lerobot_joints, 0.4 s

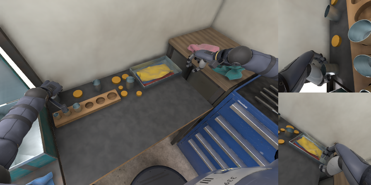R joints 75 67 -73 119 52 -59 48, 559 -252 214, 21 4 -98, 96 19 21, 23, tips 15 28 125, 24 66 126, 6 65 125, -10 40 66, -21 39 60. L joints 72 55 -90 65 69 -25 -24, 698 469 54, 32 44 -84, -81 58 0, 35, tips 15 -21 124, 24 -71 125, 6 -71 125, -10 -41 58, -21 -41 52. Torso joints 686. Base. Camera 170 213 665, 55 -26 -80, -33 -94 8
{"right_j1.pos": 74.6, "right_j2.pos": 67.2, "right_j3.pos": -72.7, "right_j4.pos": 119.2, "right_j5.pos": 52.1, "right_j6.pos": -58.9, "right_j7.pos": 47.9, "right_grip.pos": 23, "right_thumb_x.pos": 15.0, "right_thumb_y.pos": 27.9, "right_thumb_z.pos": 124.5, "right_index_x.pos": 24.0, "right_index_y.pos": 65.8, "right_index_z.pos": 125.8, "right_middle_x.pos": 6.2, "right_middle_y.pos": 65.0, "right_middle_z.pos": 125.1, "right_ring_x.pos": -10.2, "right_ring_y.pos": 40.3, "right_ring_z.pos": 66.0, "right_little_x.pos": -21.1, "right_little_y.pos": 38.7, "right_little_z.pos": 59.8, "left_j1.pos": 72.0, "left_j2.pos": 55.2, "left_j3.pos": -90.5, "left_j4.pos": 64.6, "left_j5.pos": 69.2, "left_j6.pos": -25.3, "left_j7.pos": -23.9, "left_grip.pos": 37, "left_thumb_x.pos": 15.1, "left_thumb_y.pos": -20.7, "left_thumb_z.pos": 124.0, "left_index_x.pos": 24.2, "left_index_y.pos": -70.7, "left_index_z.pos": 125.4, "left_middle_x.pos": 6.2, "left_middle_y.pos": -70.8, "left_middle_z.pos": 125.2, "left_ring_x.pos": -9.7, "left_ring_y.pos": -40.9, "left_ring_z.pos": 57.6, "left_little_x.pos": -21.4, "left_little_y.pos": -40.6, "left_little_z.pos": 52.5, "t1.pos": 686.1, "forward.pos": 0.0, "left.pos": 0.0, "turn_left.pos": 0.0}

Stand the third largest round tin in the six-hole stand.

{"right_j1.pos": 74.6, "right_j2.pos": 67.2, "right_j3.pos": -72.7, "right_j4.pos": 119.2, "right_j5.pos": 52.1, "right_j6.pos": -58.9, "right_j7.pos": 47.9, "right_grip.pos": 24, "right_thumb_x.pos": 14.6, "right_thumb_y.pos": 27.4, "right_thumb_z.pos": 124.2, "right_index_x.pos": 24.0, "right_index_y.pos": 65.8, "right_index_z.pos": 125.8, "right_middle_x.pos": 6.3, "right_middle_y.pos": 64.9, "right_middle_z.pos": 125.1, "right_ring_x.pos": -10.3, "right_ring_y.pos": 40.4, "right_ring_z.pos": 65.9, "right_little_x.pos": -20.8, "right_little_y.pos": 38.6, "right_little_z.pos": 59.8, "left_j1.pos": 73.5, "left_j2.pos": 56.7, "left_j3.pos": -89.8, "left_j4.pos": 68.9, "left_j5.pos": 65.8, "left_j6.pos": -28.2, "left_j7.pos": -20.0, "left_grip.pos": 21, "left_thumb_x.pos": 17.0, "left_thumb_y.pos": -38.7, "left_thumb_z.pos": 120.0, "left_index_x.pos": 23.0, "left_index_y.pos": -62.7, "left_index_z.pos": 123.6, "left_middle_x.pos": 6.0, "left_middle_y.pos": -62.1, "left_middle_z.pos": 122.4, "left_ring_x.pos": -9.8, "left_ring_y.pos": -41.3, "left_ring_z.pos": 56.9, "left_little_x.pos": -21.3, "left_little_y.pos": -41.1, "left_little_z.pos": 51.2, "t1.pos": 686.1, "forward.pos": 0.0, "left.pos": 0.0, "turn_left.pos": 0.0}
